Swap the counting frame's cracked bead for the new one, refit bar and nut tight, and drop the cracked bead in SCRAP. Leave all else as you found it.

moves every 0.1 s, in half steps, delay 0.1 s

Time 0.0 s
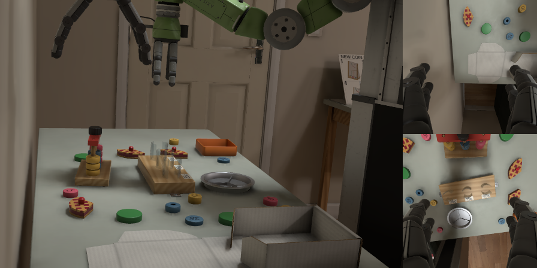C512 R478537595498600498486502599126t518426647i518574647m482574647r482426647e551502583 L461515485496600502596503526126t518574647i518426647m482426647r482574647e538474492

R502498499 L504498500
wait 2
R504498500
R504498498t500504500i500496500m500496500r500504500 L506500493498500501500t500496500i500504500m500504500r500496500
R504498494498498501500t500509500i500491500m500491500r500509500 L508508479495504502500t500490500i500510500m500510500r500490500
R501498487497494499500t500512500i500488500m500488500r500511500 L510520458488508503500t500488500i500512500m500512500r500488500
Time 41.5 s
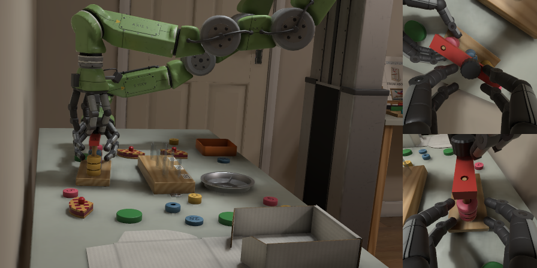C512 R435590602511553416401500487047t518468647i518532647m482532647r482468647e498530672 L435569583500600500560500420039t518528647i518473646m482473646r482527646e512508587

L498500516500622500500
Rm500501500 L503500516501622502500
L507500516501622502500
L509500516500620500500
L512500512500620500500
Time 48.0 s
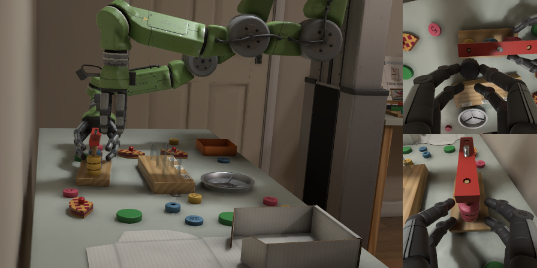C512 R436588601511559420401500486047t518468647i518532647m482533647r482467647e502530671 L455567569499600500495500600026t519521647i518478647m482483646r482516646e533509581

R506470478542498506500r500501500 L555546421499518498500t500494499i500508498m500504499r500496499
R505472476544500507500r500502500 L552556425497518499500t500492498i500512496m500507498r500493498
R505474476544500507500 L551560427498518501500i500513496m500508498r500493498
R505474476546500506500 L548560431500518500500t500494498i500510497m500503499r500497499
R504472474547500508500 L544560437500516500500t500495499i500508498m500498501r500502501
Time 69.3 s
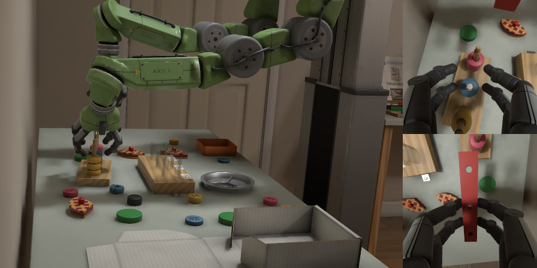C512 R437565631500600500401500485018t518483646i518517646m482517645r482483646e506513665 L438582588479579558594500535042t519530646i518471647m482470647r482530646e525519574

L503468501
L503452501
L504434498499498498500
L508428492498496496500
L520440476495490489500
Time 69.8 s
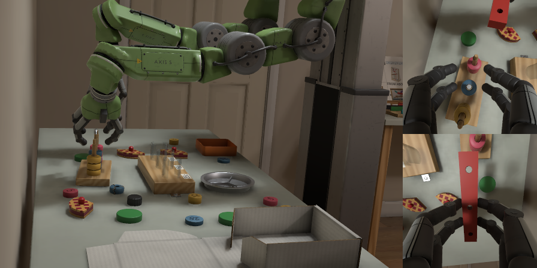C512 R437565631500600500401500485018t518483646i518517646m482517645r482483646e506513665 L438571588478579557593500536043t519530646i518471647m482470647r482530646e526515575

R502498499t500519491m500478491 L536462458492482482500
R502498490 L551488436486472473500
R503498477 L560508423483466470500
R504500455 L566520416479460468500
R502502436 L568526416477458468500
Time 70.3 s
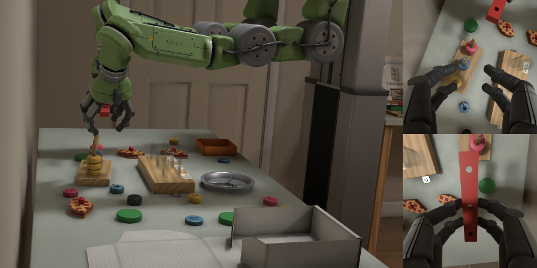C512 R437565628500600500401500485018t518484646i518518646m482518646r482483646e505512662 L449566573483588544582488556043t519530646i518471647m482470647r482530646e533512573

R502502416 L565534419476456471500
R503502407 L563544420475454474500
R502502401 L560554423472452475500
R503502403 L560560428471452478500
R504500411 L556560434472454482500
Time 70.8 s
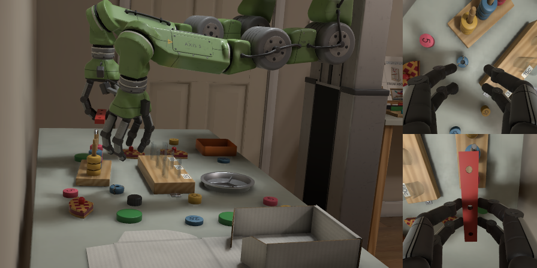C512 R438566605500600501401500485018t518484646i518518646m482518646r482483646e499507649 L466577552493598519549487586043t519530646i518471647m482470647r482530646e541515573

R505500426 L550556441474458485500
R503500446 L536544458480468489500
R503500466 L524530474486480493500
L510512489492490497500
R502498499 L504502500496496500500
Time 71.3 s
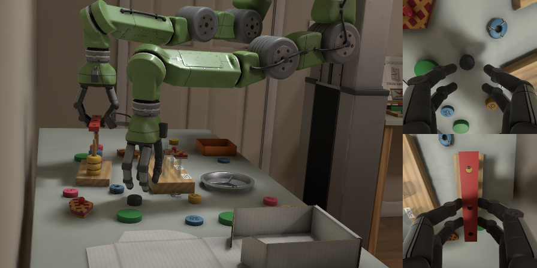C512 R438567590500600501401500485018t518484646i518518646m482518646r482483646e496503641 L475589540500600502522498598043t519530646i518471647m482470647r482530646e544518574

L502498504
hold
L501500502
R503500501 L501504502
R502502499 L501512502
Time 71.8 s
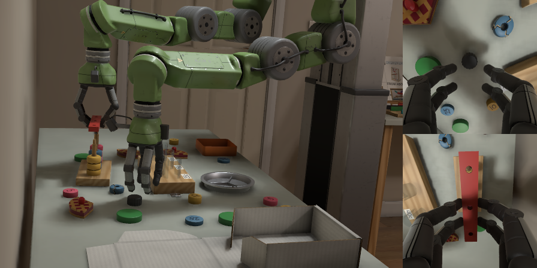C512 R438567590500600500401500485018t518484646i518518646m482518646r482483646e496503641 L475589540500600500520500598043t519530646i518471647m482470647r482530646e544519574

R504506500 L501520502
R504508500 L500526500
R504510500 L500528500
R503508501 L501528502
R503506503 L502522504
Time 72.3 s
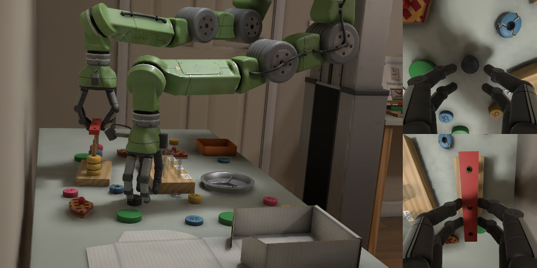C512 R439569589500600500401500485018t518484646i518518646m482518646r482483646e497504641 L475595539500600500520500598043t519530646i518471647m482470647r482530646e544520573

R503504503 L501512502t500498500i500503500m500503500r500498500
L503506501t500492500i500505500m500509500r500492500
Lt500490500m500505500r500490500
L501500502t500495500i500505500m500505500r500495500
Lt500496500i500505500m500505500r500495500
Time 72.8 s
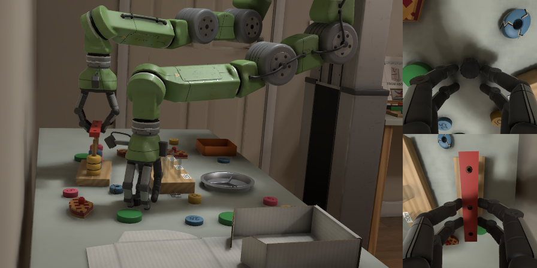C512 R439570589500600500401500485018t518484646i518518646m482518646r482483646e497504641 L475598539500600500520500598031t519522646i518475647m482476647r482523646e543521573

Li500505500
Lt500496499i500506498m500506498r500494498
Lt500489496i500515495m500514495r500485495
R501500502 Lt500483493i500524490m500521490r500478490
R501504502 Lt500485494i500521492m500516493r500484493
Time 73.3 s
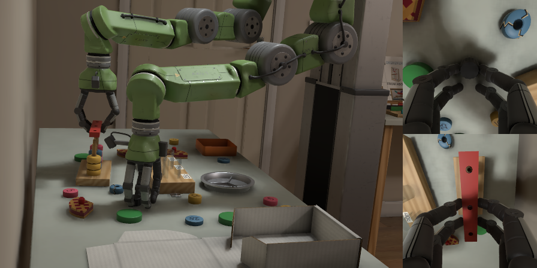C512 R439570589500600500401500485018t518484646i518518646m482518646r482483646e497504641 L475599539500600500520500598025t519520646i518478646m482483645r482516645e543522573

R502510504 Lt500486495i500520493m500508497r500492497
R502512504 Lt500489497i500516495m500501501r500499501
R502514504 Lt500491498i500514497m500499502r500501502
R503514501 Lt500493498i500511497m500497502r500504502
R503512501 Lt500495498i500508498m500495502r500506502
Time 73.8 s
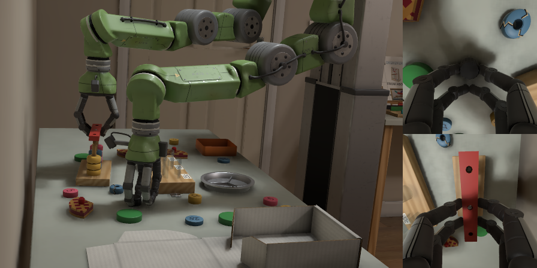C512 R439573589500600500401500485018t518484646i518518646m482518646r482483646e497505640 L475598539500600500520500598024t519519647i518478646m482492643r482506642e543521573

R501508502t500514494i500481492m500482493r500518492 Lt500495498i500506498m500493502r500507502
R501504502t500505498i500493498m500494498r500507498 Lt500496499i500505499m500493502r500507502
Rt500499500i500501500m500501500r500499500 Lt500497499i500503499m500494502r500505502
Rt500499500i500501500m500501500r500499500 Lr500504501
Rt500498500i500501500m500501500r500498500 Li500504499
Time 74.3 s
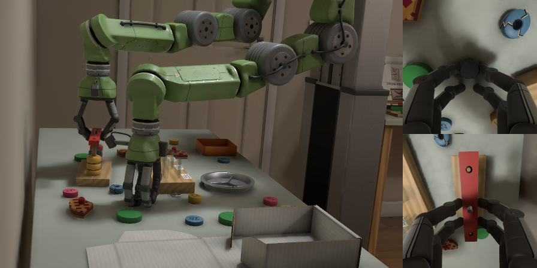C512 R439575589500600500401500485022t518482646i518520646m482520646r482482646e496506640 L475598539500600500520500598026t519520647i518478646m482483646r482515645e543522573

Rt500498500i500502500m500502500r500498500 Lt500495499i500506499m500501500r500499500
Rt500494500i500505500m500506500r500494500 Lt500494498i500508498m500504498r500496499
Rt500489500i500511500m500511500r500488500 Lt500492498i500510498m500506498r500494499
Rt500489500i500510500m500510500 Lt500493498i500509498m500504499r500496499
Ri500508500r500492500 Lt500495498i500507498m500500501r500499499
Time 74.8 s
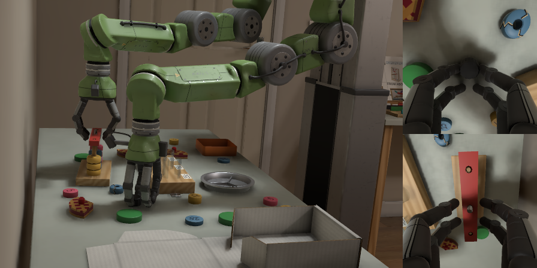C512 R439575589500600500401500485037t518473646i518526647m482527646r482474646e496506640 L475598539500600500520500598025t519519647i518478646m482487644r482512645e543522573

Lt500496499i500505499m500497501r500503501
R502500504 Lt500497499i500504499m500495501r500505501
R502500505496500500500m500501500 L501494502i500503500m500495501r500505502
R501502508488500499500 L501488502t500498499i500502500r500504501
R500506511481500497500 L501474502
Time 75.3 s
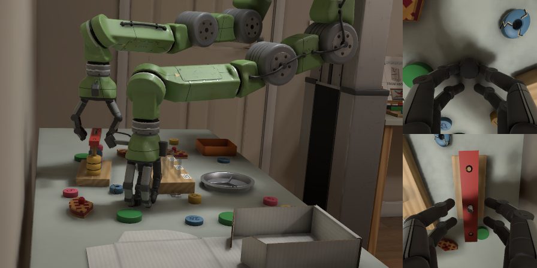C512 R439575589500600499401500485047t518468646i518532647m482532646r482468646e497506641 L475598539500600500520500598026t519520647i518477647m482483646r482516646e543521573

R498510516472500495500 L502462504i500504499r500501500
R498512521467500495500 L498452510500498500500t500496499i500508498m500503499r500497499
R499514522463500495500 L491448519500496500500t500493498i500511497m500506498r500494498
R499514522463500495500 L482450530500492500500t500492498i500512497m500507498r500493498
R499516522460500494500 L478456538500488500500i500510497
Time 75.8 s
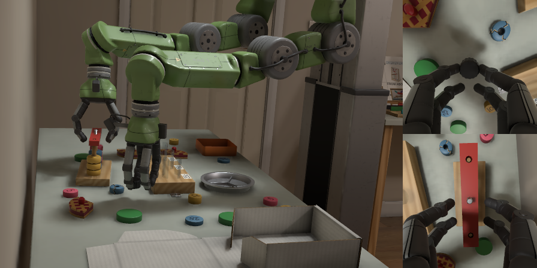C512 R438578592504596472401500485047t518468646i518532647m482532646r482468646e499514652 L474588542500600500518500598025t519519646i518478647m482485645r482514645e544518574

R497516523461500495500 L474460544500484500500t500494498i500508497m500501500r500499500
R497516523463500495500 L472460545500484500500t500496499i500506498m500497501r500503501
R499516522463500495500 L473460547500484500500t500497499i500505498m500495501r500505501
R499516522460500494500 L473460547502486499500i500504499m500495501r500505501
R502520523460500494500 L473462547502486499500t500498499m500496501r500504501
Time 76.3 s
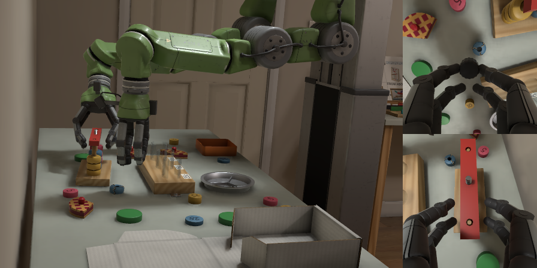C512 R437582597509581442401500485047t518468646i518532647m482532646r482468646e502522664 L466577553500600500505500600026t519519647i518477647m482485645r482514645e541512577

R499518522461500495500 L474462544500486500500i500503499m500497501
R498520521465500496500 L473464547500484500500t500497499i500505498m500499500r500500501
R497520519467502495500 L471466548500484500500t500494498i500508498m500504499r500496499
R500518515474502496500 L469474549500484500500t500493498i500511497m500506498r500494498
R502518510481500497500e494504507 L470482550500486500500t500492498m500506498r500494498e469496514
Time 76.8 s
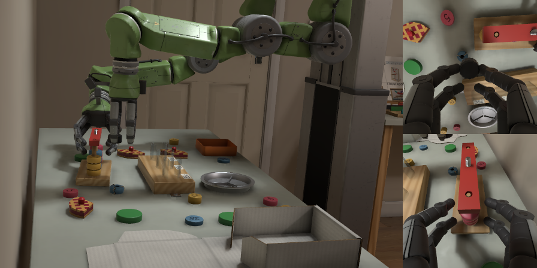C512 R437587602512557418401500485047t518468646i518532647m482532646r482468646e500528672 L458568566500600500490500599025t519519646i518478646m482485645r482514645e534505581

R502516504 L469488553502486499500t500493498i500509497m500503499r500497499
R501516502 L467492554503486501500t500495498i500507498m500499500r500501500
R501514502e490496498 L466492552501486502500t500496499i500506499m500496501r500504501e466494517
R503514501500500500500 L469496553500486500500t500497499i500505499m500495502r500505502
R505514502 L470494550500486500500i500504500
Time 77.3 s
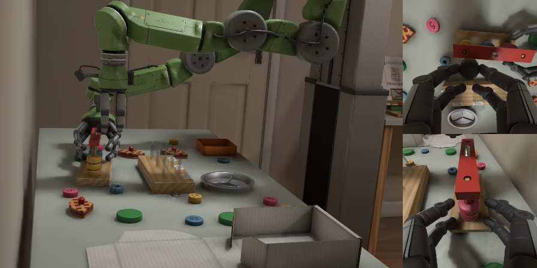C512 R436590602513553416401500485047t518468646i518532647m482531646r482467646e498528672 L449566580501600500477500597026t519519647i518477647m482485645r482514645e525504586

R505516502 L472496545501486502500t500498499i500504499m500497501r500503501
Rm500501501 L477498532501490502500i500503499
Rm500502501r500501501 L485498520m500498501r500502501
R507516501 L493498510500498500500t500497499i500505499m500500501r500500499
Rm500503501r500502501 Lt500494499i500509498m500504499r500496499
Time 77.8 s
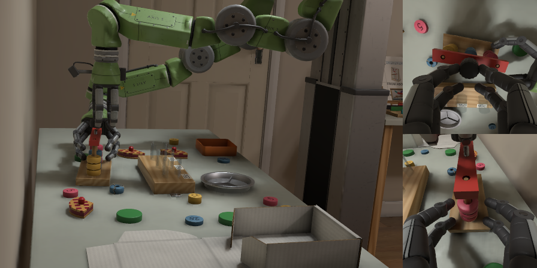C512 R436590602513552416401500485047t518468646i518532647m482530646r482466646e497528672 L444565587500600500470500596026t519520646i518477647m482482646r482517646e521501588

Rr500503501 Lt500494498i500510497m500506498r500495498
Rm500504501 Li500509497
Rm500504501 Lt500495499i500507498m500500499r500499500
Lt500496499i500505499m500497501r500502501
Rm500505501r500503500 L497500499t500497499i500504499m500496501r500504501
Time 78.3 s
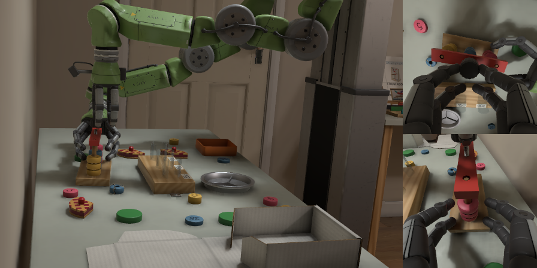C512 R436590602513552416401500485047t518468646i518532647m482530646r482467647e497528672 L444565587500600500470500595025t519520647i518478647m482486644r482513645e521501589

L497502497t500497499i500503499m500496501
Lt500498499m500497501r500503501
Rm500506501r500504500 Lr500502501
Lt500497499i500505499m500501500r500500501
Lt500495499i500507498m500503499r500497499
Lt500494498i500508497m500504498r500495498
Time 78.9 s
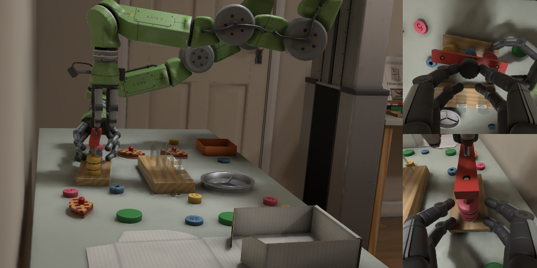C512 R436590602513552416401500485047t518468646i518532647m482531646r482467647e497528672 L443566587500600500470500595026t519520647i518477647m482482646r482517646e520501589

Rm500507501 L500502500i500507498m500503499r500497498
L499504503t500496499i500506499m500500501r500500499
L499508503t500497499i500505499m500498501r500502501
Rr500505500 L499510503
Rm500508501 L500512500i500504499m500498500r500502501
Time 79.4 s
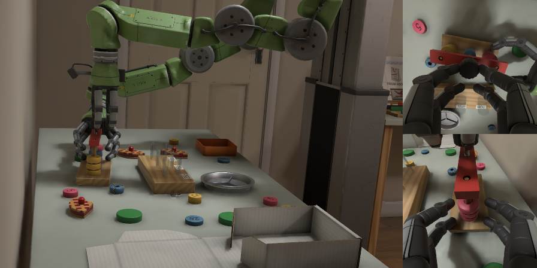C512 R436590602513552416401500485047t518468646i518532647m482531646r482467646e497528672 L443567587500600500470500595026t519519647i518477647m482484646r482514645e520502589

L500510500t500498499r500502500
Lm500498500r500502500
L500502500t500497499m500499500r500501500
Lt500494499i500509498m500504499r500496499
Lt500491497i500514496m500509497r500491497
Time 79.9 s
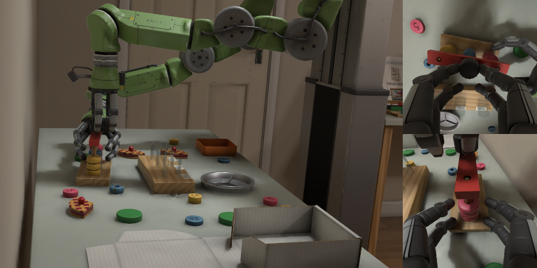C512 R436590602513552416401500485047t518468646i518532647m482531646r482468647e497528672 L443569588500600500470500595026t519519647i518477647m482482645r482516645e520502589

Lt500491497m500510497r500491497
Rm500509501 Lt500493498i500511497m500504499r500496499
L500502500t500495499i500507498m500497502r500503502
Rm500509502r500505501 L500504500t500497499i500506498m500494502r500506502
L499506498500512500500i500504499m500494502r500506502
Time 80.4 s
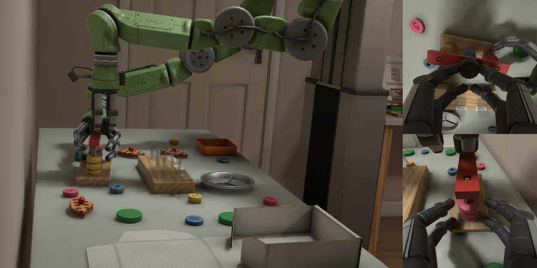C512 R436590602513552416401500485047t518468646i518532647m482532646r482468647e497528672 L443569588500600500470500595025t519519647i518478647m482487645r482512645e520503589

L501504493500536500500t500497499i500504499m500495501r500505501
Rr500505500 L501500488500568500500t500498499i500504499m500496501
L500500485500598500500r500503501
L496502482500616500500i500503500
Rr500505499 L492500482500622500500i500505499m500501500r500500501
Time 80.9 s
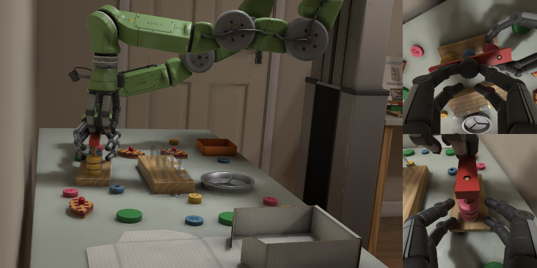C512 R436590602513552416401500485047t518468646i518532647m482533647r482468647e497528672 L443569585500600500534500594026t519519647i518477647m482482646r482517646e520505588

Rm500507501 L490500482500622500500t500496499i500508498m500503499r500497499
L485500487500622500500r500496499
L483500490500624500500i500507498r500498499
L482500493500624500500t500497499i500505498m500499500
L481500497500624500500i500504499r500502501
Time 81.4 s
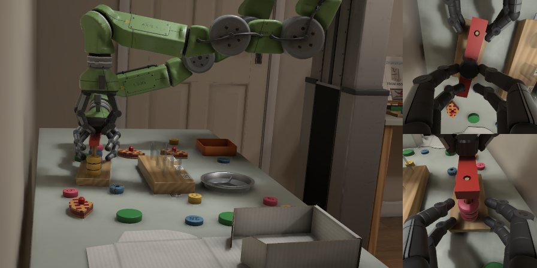C512 R436590602512552416401500485047t518468646i518532647m482533647r482468647e497528672 L440569581500600500597500524026t519519647i518477647m482484645r482514645e518508586

L481500502500624500500t500498500m500497501
Rm500507500 L481500506500624500500i500504499r500503501
L482500510500624500500
Rr500506499 L486502513500624500500i500503499
Rm500506501 L489502516500624500500m500499500
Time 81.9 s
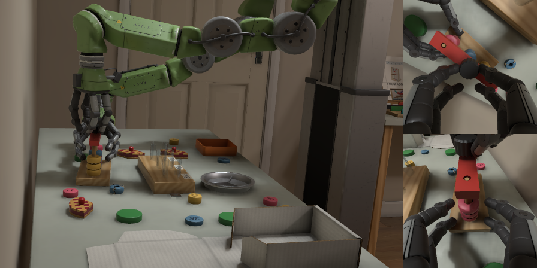C512 R436590602513552416401500485047t518468646i518532647m482533646r482468647e497528672 L436569583500600500566500425027t519520647i518477647m482482646r482517646e513509586

L493500518500622500500r500501500
L495500519500622500500t500498499
Rm500505501 L500500520500622500500
L506502519500624500500m500499500
L510502518500624500500i501504499m500501500r500499499
